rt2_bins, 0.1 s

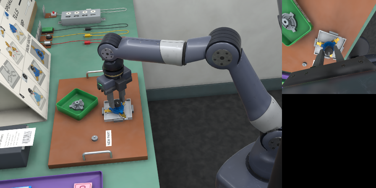R 477 347 66, 0 1 -100, 4 -100 -1, 34. Base. Camera -373 848 934, 62 -44 -65, -61 -79 -5

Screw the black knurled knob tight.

0 128 128 128 128 128 151 219 128 128 128
